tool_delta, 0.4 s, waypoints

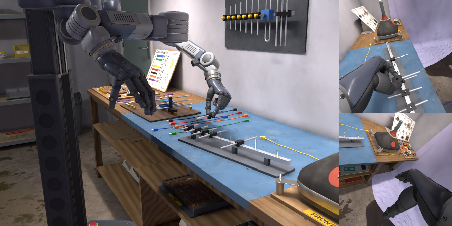R -102 188 822, 0 100 0, 91 0 -42, 96, tips 15 -12 123, 21 106 124, 4 106 125, -13 107 122, -28 104 102. L 149 320 1247, -35 89 -30, -61 3 79, 5, tips 15 -33 125, 16 -61 125, 6 -45 63, -10 -42 57, -22 -41 51. Base. Camera 452, -1 24 97, 100 4 0

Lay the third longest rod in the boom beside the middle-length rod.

R499500500 L500437533501500498495t501488497i501511497m500500500r500500500l500500500 B500500500
